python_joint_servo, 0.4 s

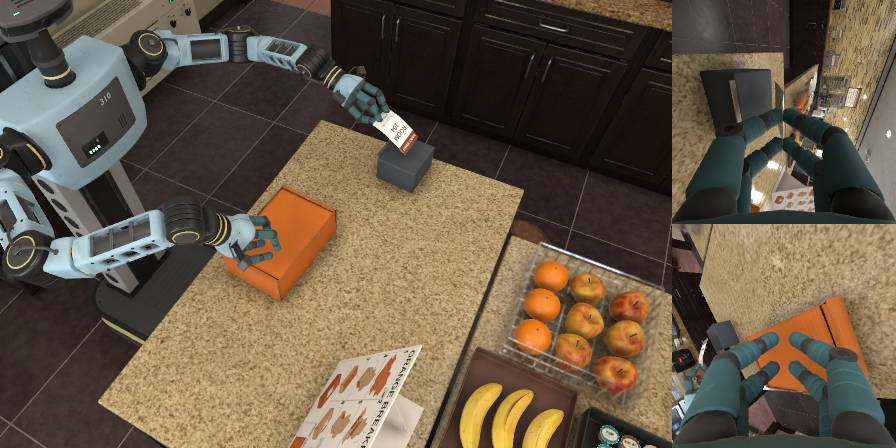R joints 87 31 -66 70 -88 73 -20, 645 -92 1029, 34 52 -79, -43 -66 -62, 9, tips 19 -13 131, 19 13 131, -19 13 131, -19 -13 131. L joints 50 61 -37 92 -128 42 21, 689 381 1033, 92 -8 -38, 38 -4 93, 0, tips 19 4 130, 19 -7 130, -19 -7 131, -19 4 131. Torso joints 624. Base. Camera 1050 -543 1883, -28 53 -80, 89 46 -1
right.servo_j([1.512, 0.542, -1.159, 1.221, -1.533, 1.282, -0.355])
right.gripper.move(0.009)
right.move_thumb(0.019, -0.013, 0.131)
right.move_index(0.019, 0.013, 0.131)
right.move_middle(-0.019, 0.013, 0.131)
right.move_ring(-0.019, -0.013, 0.131)
left.servo_j([0.880, 1.073, -0.641, 1.606, -2.241, 0.725, 0.364])
left.gripper.move(0.000)
left.move_thumb(0.019, 0.004, 0.130)
left.move_index(0.019, -0.007, 0.130)
left.move_middle(-0.019, -0.007, 0.131)
left.move_ring(-0.019, 0.004, 0.131)
torso.move(0.624)
base.move(0.000, 0.000, 0.000)

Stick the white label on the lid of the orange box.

right.servo_j([1.512, 0.543, -1.159, 1.222, -1.533, 1.282, -0.354])
right.move_thumb(0.019, -0.012, 0.131)
right.move_middle(-0.019, 0.012, 0.131)
left.servo_j([0.884, 1.072, -0.640, 1.604, -2.238, 0.728, 0.361])
left.move_thumb(0.019, -0.004, 0.125)
left.move_index(0.019, 0.007, 0.123)
left.move_middle(-0.019, 0.007, 0.123)
left.move_ring(-0.019, -0.012, 0.122)
